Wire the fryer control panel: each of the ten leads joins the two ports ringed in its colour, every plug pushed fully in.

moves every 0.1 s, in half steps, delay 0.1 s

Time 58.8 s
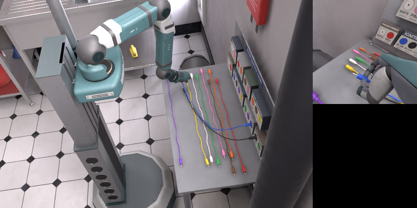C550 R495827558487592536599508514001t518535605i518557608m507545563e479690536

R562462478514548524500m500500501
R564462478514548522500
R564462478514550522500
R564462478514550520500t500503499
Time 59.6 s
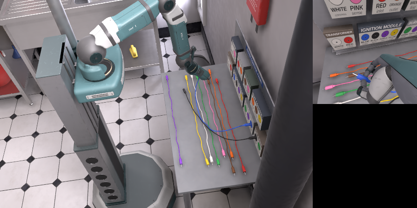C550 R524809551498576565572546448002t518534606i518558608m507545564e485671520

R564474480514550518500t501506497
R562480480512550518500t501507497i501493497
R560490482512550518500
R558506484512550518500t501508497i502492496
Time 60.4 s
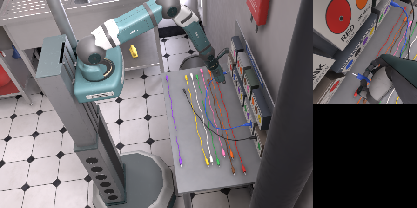C550 R550810545528567568510569428001t518535606i520557608m507545563e489680515

R510522498
Rt501506497i500493496
R500498498500500500500t500504498i499496498
Rt500503499
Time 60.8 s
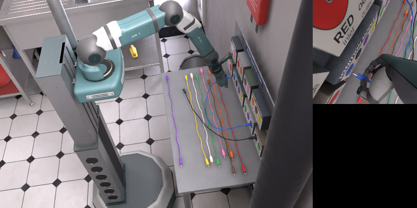C550 R553814545530567568508569428001t518535606i519557608m507545563e490683515

Rm500500501
hold
hold
R502500500500502500500
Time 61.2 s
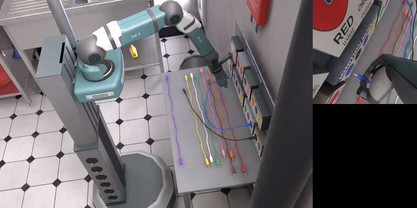C550 R553814545530567568507569428002t518534606i518557608m507545564e490683514

R506502500502504500500
R508504500502506500500
R510504500502508500500
R510502500502508500500
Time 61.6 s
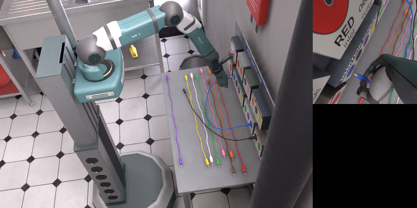C550 R554814545533566568505570429002t518534606i518557608m507545564e490685514

R510500500
R510500500
R508498498
R506496498
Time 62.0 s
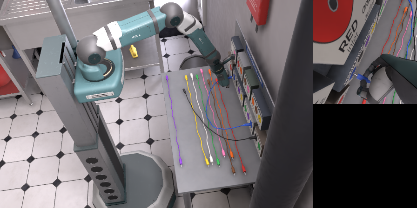C550 R556815545534566567503571429002t518534606i518557608m507545564e490686514

R504494498
R504494498502502498500t501504498i501496498
R504496500508512490500t501505498i501495498
R504498500512518486500t501506497i501494497m500500499
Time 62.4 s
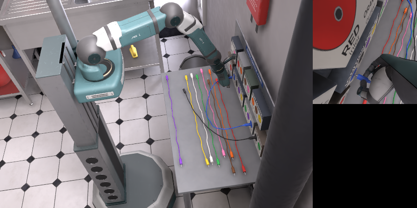C550 R557814544535565567503571430002t517534606i518557608m507545564e490685514

R502500500510512490500t501507497
Rt501506497
hold
Rt502507497i502493496
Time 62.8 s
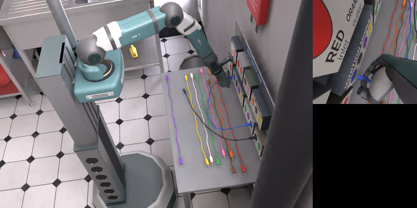C550 R557813544545558568502575434001t517535606i518557608m507545563e490685514

Rt502511495i502489494m500500501
R508498502t503519489i504482488
R512498504t505526481i506476481
R514496504
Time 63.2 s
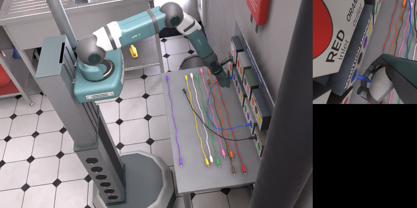C550 R558813544545558568502575434001t517535606i518557608m507545564e490685514

R514496502t504526481i506475480m500500499
R516496502
R520496502
R522496504500500498500
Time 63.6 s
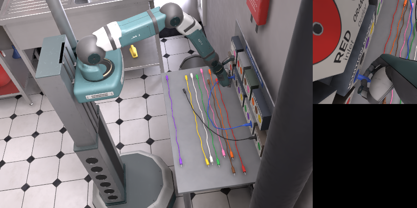C550 R559813545545559567502575434000t517536606i518557608m507545563e490686514

R524494504
hold
hold
R512496502t504520487i505479486
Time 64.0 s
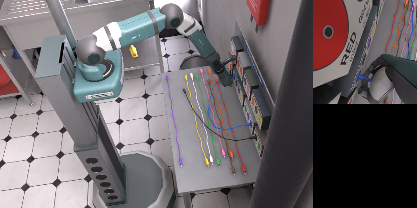C550 R560813545545559567502575434000t516537605i518558608m507545563e491687514

R508498502t501507496i501492496
R504498502t500499500i500501500
R500498500500498500500t500497500i500503500
Rt500495500i499505500
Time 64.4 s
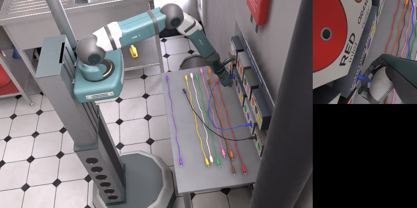C550 R560813545546558567502575434002t516535606i518559609m507545563e491686514

R494500498t501493502i499506499m500499505
R474488484500500500500t501496500i499504499m500499506
R454474468498500498500t501499500i500501499m500500506
R444470460494486494500m499500506
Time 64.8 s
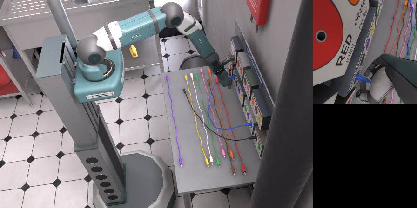C550 R557811542545558567503575434010t517529606i517565608m507544568e490680513

R442472464488470488500i500499500m499499505
R448482474482458482500
R454492484480452480500m500500502
R452504492478452480500
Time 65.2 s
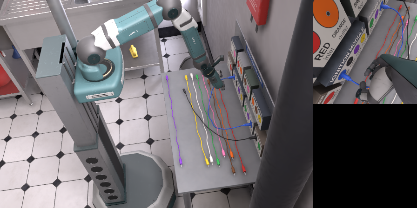C550 R546806536537560571522568430009t517530606i518564608m506543573e489673510

R448510498478452480500
R444518502478452480500
R440524506478454480500
R436528512478454482500
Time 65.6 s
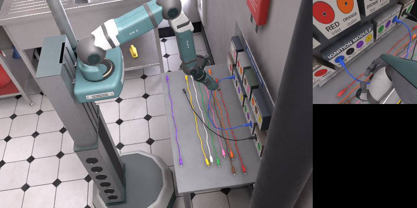C550 R534809535520568570557550435009t517530606i518564608m506543574e489673511

R432532514478452480500
R430536518478452480500
R428540520478454480500
R426544522478454480500
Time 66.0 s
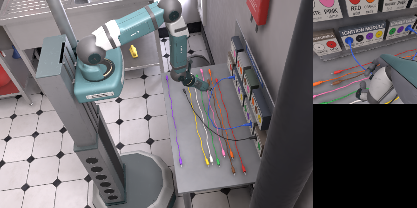C550 R519816537507578563583530453009t517530606i518564608m506543574e489680515

R424546522480454480500
R422548524480452480500
R426546526480454480500
R438540524484460482500
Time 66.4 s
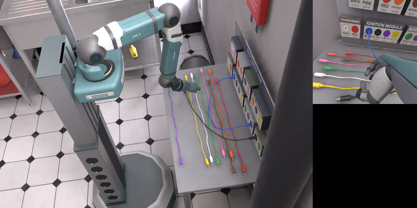C550 R503826541499586550598511483009t517530606i518564608m506543574e487692523

R450532520490470486500
R472518512494484492500
R490506504
hold
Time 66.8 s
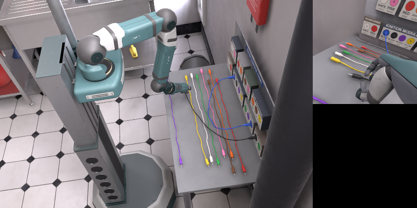C550 R492833544498591542600499505009t517530606i518564608m506543574e483701529

hold
hold
hold
R514506514504504500500
R526512524510508502500
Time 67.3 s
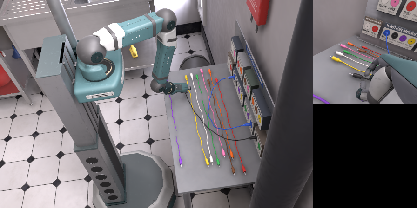C550 R492833545498591542600500505009t517530606i518564608m506543574e483702529

R526520524508506502500
R518524516506504500500
R510522506
R504520500
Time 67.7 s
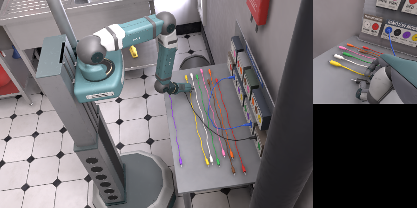C550 R497838550499588547600500501009t517530606i518564608m506543574e482707530

R500518498
R500518500
hold
hold
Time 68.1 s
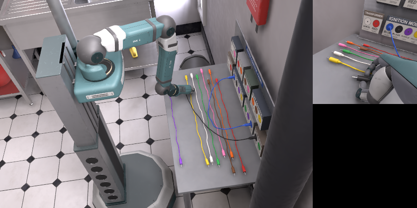C550 R497841550500588547600500501009t517530606i518564607m506543574e482710530

Rt500504500i500495500
hold
hold
Rt500502500i501495500
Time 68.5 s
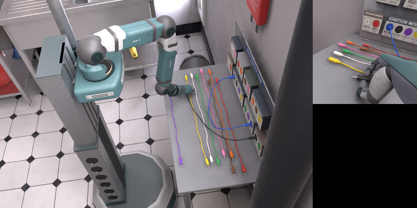C550 R498841550500588547600500501004t518533606i518561608m506543574e482710529

hold
Rt500498500i500499500
Rt500502499i500496498m500500499
Rt501506497i501493496m500500497
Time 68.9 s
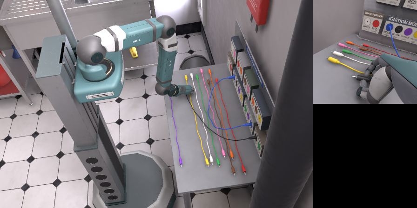C550 R498841550500588547600500501003t518533606i518559608m506543574e482710529

Rt501508497
Ri501493497m500500497
Rm500500497
Rm500500497
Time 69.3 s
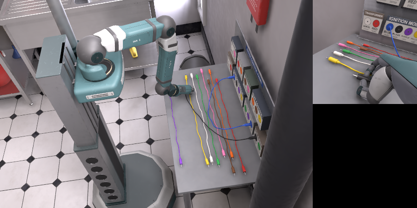C550 R497841550500588547600500501001t518535606i519557607m506543570e482710530

Rt500507497m500500497
R502486496500502502500
R508456490502508504500i501493497m500500497
R524432484506518510500t500506497i501494498m500500497
